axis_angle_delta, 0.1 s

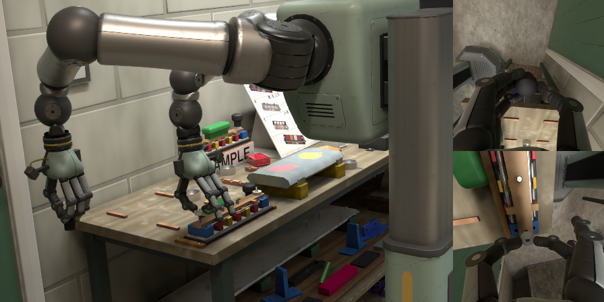R 389 117 72, -15 7 -99, -99 2 15, 16, tips 0 -19 129, 23 77 145, 0 15 130, -23 77 145. L 567 358 119, 1 -1 -100, 100 4 1, 31, tips 0 22 144, 23 -15 145, 0 -27 147, -23 -14 144. Base. Camera -568 1221 585, 60 -76 -25, -79 -60 -6

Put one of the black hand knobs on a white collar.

right position: 0.0 0.0 -0.5; gripper: 0.1; thumb: 0.0 0.4 -0.3; index: 0.0 0.0 0.0; middle: 0.0 -0.7 -0.4; ring: 0.0 0.0 0.0
left position: 0.0 0.0 0.0; gripper: 1.6; thumb: 0.0 -1.3 -0.4; index: 0.0 0.2 -0.1; middle: 0.0 2.0 -0.6; ring: 0.0 0.1 0.0
base: 0.0 0.0 0.0
